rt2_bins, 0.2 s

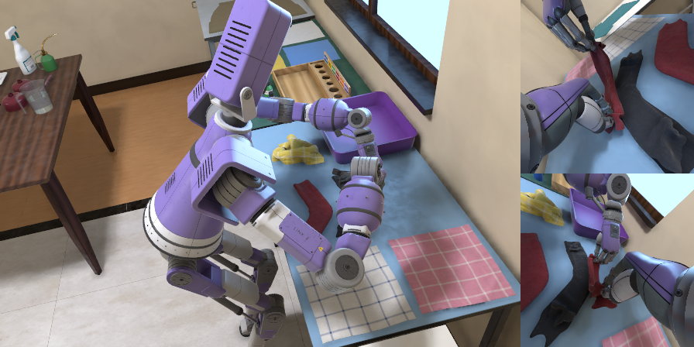R 455 -43 888, -1 -1 -100, 59 81 -1, 0, tips 17 45 123, 21 58 127, 4 52 124, -12 49 122. L 506 107 801, 4 -1 -100, -6 100 -1, 0, tips 16 -41 123, 21 -56 125, 4 -56 124, -12 -53 122. Base. Camera 106 -974 1876, 2 75 -66, 98 -14 -13

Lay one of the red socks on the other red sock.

0 128 128 128 128 128 128 255 128 128 128 128 128 128 128 128 128 128 128 128 128 128 130 128 128 128 255 128 127 128 128 128 128 128 128 128 128 128 128 128 128 128
